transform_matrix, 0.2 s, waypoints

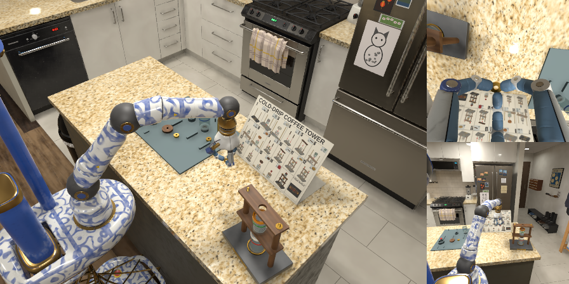R 516 -254 240, 0 1 -100, 43 90 1, 16, tips 0 -18 132, 12 6 132, -14 7 133. Base. Camera -106 -892 1163, 48 55 -68, 75 -66 0
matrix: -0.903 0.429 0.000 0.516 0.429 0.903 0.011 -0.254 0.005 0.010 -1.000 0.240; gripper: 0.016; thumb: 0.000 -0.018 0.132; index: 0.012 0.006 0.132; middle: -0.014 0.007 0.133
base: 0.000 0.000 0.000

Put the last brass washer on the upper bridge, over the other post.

matrix: -0.903 0.429 -0.001 0.516 0.429 0.903 0.010 -0.253 0.005 0.009 -1.000 0.240; gripper: 0.000; thumb: 0.000 -0.015 0.131; index: 0.007 0.004 0.129; middle: -0.008 0.005 0.129
base: 0.000 -0.030 -0.001
